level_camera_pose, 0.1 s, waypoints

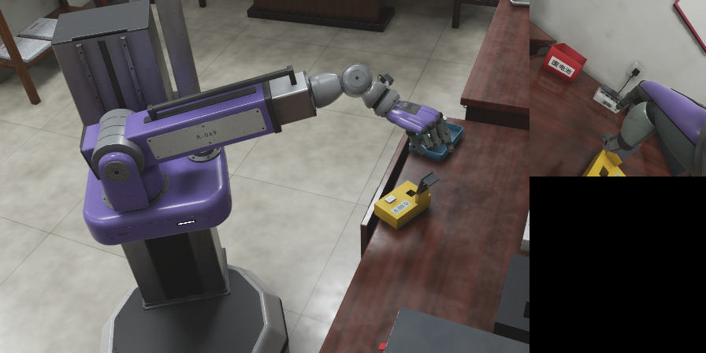R 274 854 1018, 34 92 -20, 78 -39 -49, 30, tips 15 13 122, 15 79 123, 6 36 87, -9 32 78, -18 32 70. Camera 990, -8 66 75, 99 12 0
R569714505534592480578461451030t500500500i500500500m500500500r500500500l500500500

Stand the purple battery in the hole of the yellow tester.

R571715512534592480577461450024t500504500i500495500m499500500
